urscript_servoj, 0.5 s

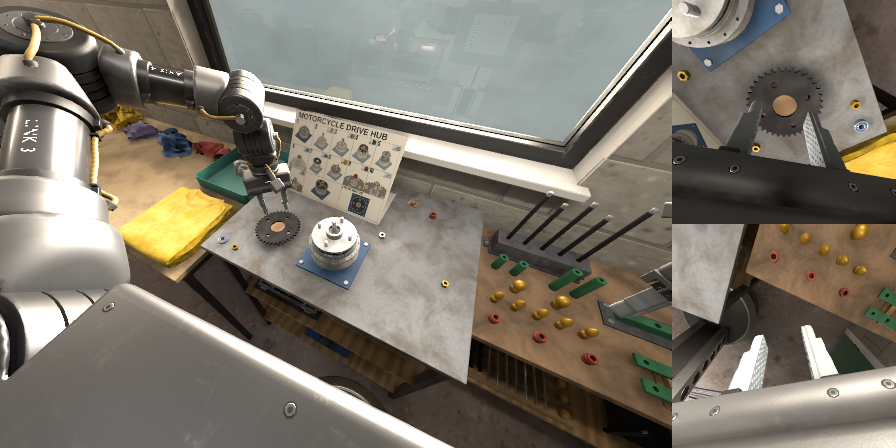R joints 135 50 -125 123 -76 23 124, 430 -360 251, 0 0 -100, 54 -84 0, 39. L joints 119 48 -127 113 -69 13 12, 479 362 159, 0 0 -100, -65 76 0, 46. Torso joints 762. Base. Head 22 49. Camera 122 29 605, 61 25 -75, 38 -92 0
servoj([2.3524, 0.8812, -2.1821, 2.1531, -1.3346, 0.4029, 2.1670]) # right
rq_move(165) # right
servoj([2.0850, 0.8304, -2.2144, 1.9707, -1.2076, 0.2191, 0.2102]) # left
rq_move(148) # left
set_torso([0.762])
set_base([0.000, 0.000, 0.0000])
set_head([0.3905, 0.8516])

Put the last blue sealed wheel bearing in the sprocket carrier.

servoj([2.3516, 0.8801, -2.1820, 2.1535, -1.3343, 0.4021, 2.1683]) # right
servoj([2.1334, 1.1025, -2.3447, 1.9234, -1.2435, 0.1362, -0.0945]) # left
set_base([0.000, 0.000, -0.0003])
